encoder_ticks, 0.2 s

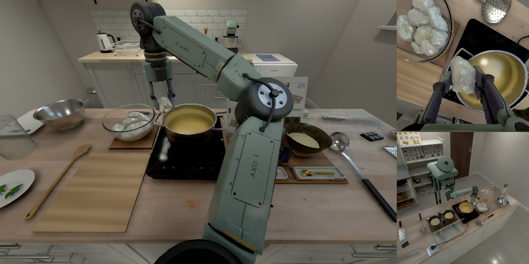R joints 31 114 -70 81 -68 111 34, 720 128 195, 1 0 -100, 41 -91 0, 43. Torso joints 619. Base. Head 0 40. Camera 241 0 458, 77 0 -64, 0 -100 0
2401,3346,1250,2972,1277,3314,2439,43,619,0,0,2048,2047,2504

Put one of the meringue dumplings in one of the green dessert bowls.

2492,3337,1281,3016,1290,3330,2410,43,619,0,0,2048,2047,2504
